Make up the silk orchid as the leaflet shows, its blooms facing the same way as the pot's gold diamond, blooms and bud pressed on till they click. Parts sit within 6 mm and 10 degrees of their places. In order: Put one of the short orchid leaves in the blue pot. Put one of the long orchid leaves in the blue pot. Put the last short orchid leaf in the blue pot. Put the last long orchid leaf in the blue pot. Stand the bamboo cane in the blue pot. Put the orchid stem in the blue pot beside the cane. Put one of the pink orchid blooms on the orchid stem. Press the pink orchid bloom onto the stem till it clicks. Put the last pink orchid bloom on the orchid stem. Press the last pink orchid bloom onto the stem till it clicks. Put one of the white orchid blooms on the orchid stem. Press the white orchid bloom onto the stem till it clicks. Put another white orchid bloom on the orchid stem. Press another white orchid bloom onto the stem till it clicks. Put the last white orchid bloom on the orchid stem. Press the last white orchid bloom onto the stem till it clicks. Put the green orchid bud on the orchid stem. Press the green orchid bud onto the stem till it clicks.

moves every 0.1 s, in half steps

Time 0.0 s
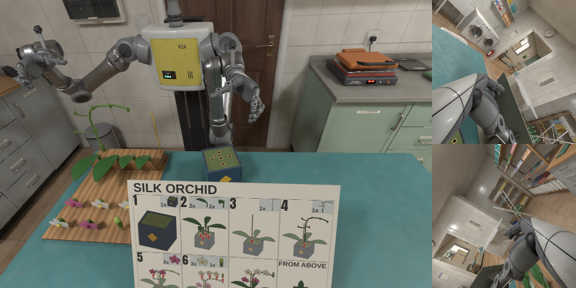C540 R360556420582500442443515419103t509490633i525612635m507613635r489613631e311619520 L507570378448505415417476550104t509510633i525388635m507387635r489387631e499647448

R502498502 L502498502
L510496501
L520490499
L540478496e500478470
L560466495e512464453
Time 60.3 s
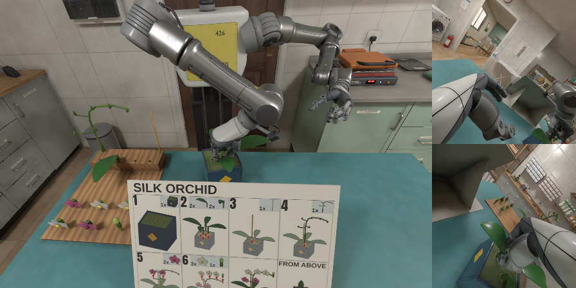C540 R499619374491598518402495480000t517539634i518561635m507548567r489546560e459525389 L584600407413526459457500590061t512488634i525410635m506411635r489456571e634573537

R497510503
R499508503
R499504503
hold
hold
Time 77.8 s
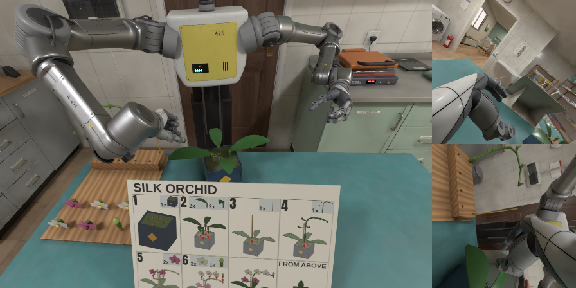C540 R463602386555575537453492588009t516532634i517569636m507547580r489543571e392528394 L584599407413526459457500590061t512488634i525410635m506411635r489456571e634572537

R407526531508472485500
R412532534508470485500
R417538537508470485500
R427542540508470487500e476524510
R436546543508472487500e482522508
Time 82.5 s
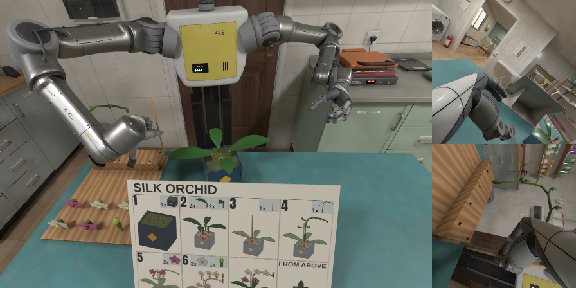C540 R442611407550557565421500561000t516536634i518554635m507547576r489544567e379535399 L584599407413526459457500590061t512488634i525410635m506411635r489456571e634572536

R577474484499520498500e530496482
R589464482499524498500
R586450486497530499500
R575442487497534497500
R560438490497536497500
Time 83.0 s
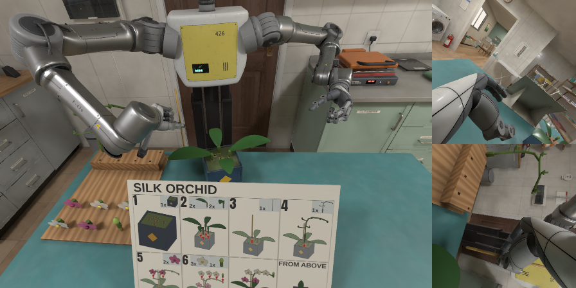C540 R464600402565558550438502578000t516536634i518554635m507547576r489544567e385532397 L584600407413526459457500590061t512488634i525410635m506411635r489456571e634572536

R548442487497538497500
R543454482497538497500e484476516
R545472475497536497500
R557492467497532497500
R567510460497530497500
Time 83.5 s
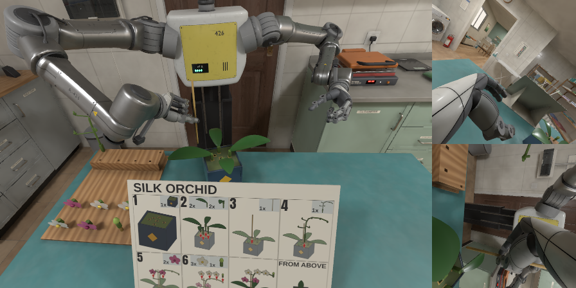C540 R479592394577558526464505593000t516536634i518554635m507547576r489544567e383528398 L584599408413526459457500590061t512488634i525410635m506411635r489456571e634572536

R565522461497526497500
R554526466497522497500
R536524480499516498500
R518518490499510498500
hold
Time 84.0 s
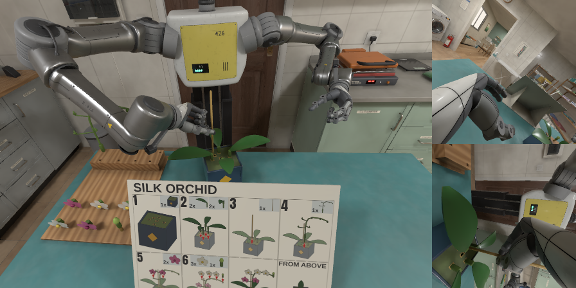C540 R490598387581557515478506597000t516536634i518554635m507547576r489544567e389533394 L584599407413526459457500590061t512488634i525410635m506411635r489456571e634572537

R499502503497502499500
R499500503
hold
hold
hold
R496500501504500499500e504496499
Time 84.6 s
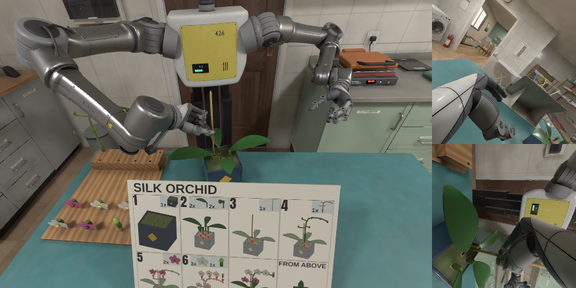C540 R490598387581557514478507597000t516536634i518554635m507547576r489544567e389533394 L584600407413526459457500590061t512488634i525410635m506411635r489456571e634572537

R498500501508500499500e509502495
R500500500514500498500
R503504501518500498500
R501506502514500498500
R499506503508500498500
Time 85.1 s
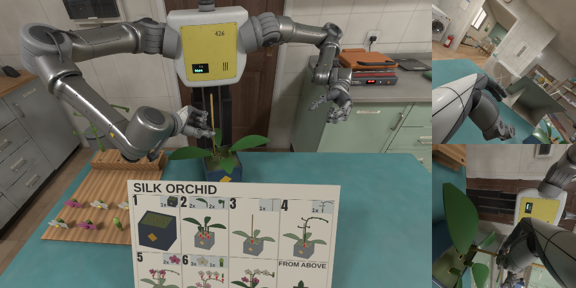C540 R490599387581554521478496598000t516536634i518554635m507547576r489544567e391537393 L584600407413526459457500590061t512488634i525410635m506411635r489456571e634572537

R499504503
hold
hold
hold
R496500501
R497504503
